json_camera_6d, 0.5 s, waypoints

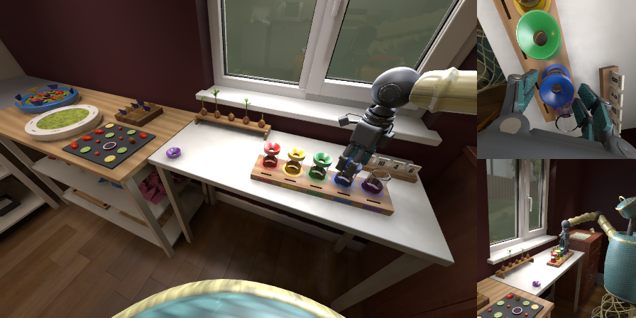R 353 13 566, 0 75 66, 80 -40 45, 73. Base. Camera 1298, 0 -75 -67
{"arm": {"position": [0.353, 0.013, 0.566], "rotation": [-0.601, -0.528, 0.600, 0.799, -0.401, 0.448], "gripper": 0.073}, "base": [0.000, 0.000, 0.000]}

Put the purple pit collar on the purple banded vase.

{"arm": {"position": [0.303, -0.023, 0.552], "rotation": [-0.600, -0.526, 0.603, 0.800, -0.399, 0.448], "gripper": 0.074}, "base": [0.000, 0.000, 0.000]}
